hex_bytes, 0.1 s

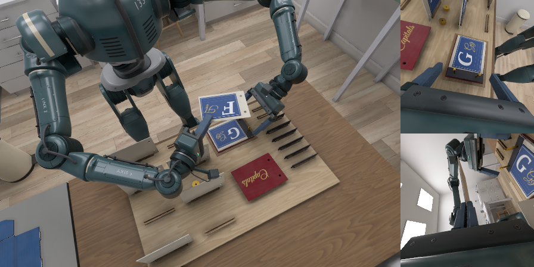R -18 512 338, 47 1 88, 0 100 -1, 3. L 114 639 419, -63 71 -30, -42 1 91, 110. Base. Camera 700, -7 86 50, 100 8 0

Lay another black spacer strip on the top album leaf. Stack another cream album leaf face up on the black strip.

800800800800800800FFF8C77EC7397FD7C3822000800800800
